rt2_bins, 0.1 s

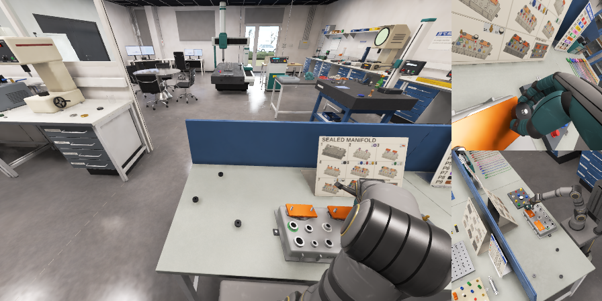R 394 -335 100, -1 0 -100, 46 -89 0, 24, tips 12 20 104, 20 56 105, 5 57 106. Base. Camera 27 162 638, 81 4 -59, 5 -100 0

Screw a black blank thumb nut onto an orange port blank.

0 128 128 129 128 128 128 173 128 128 128 128 129 128 128 129 128 128 128 128
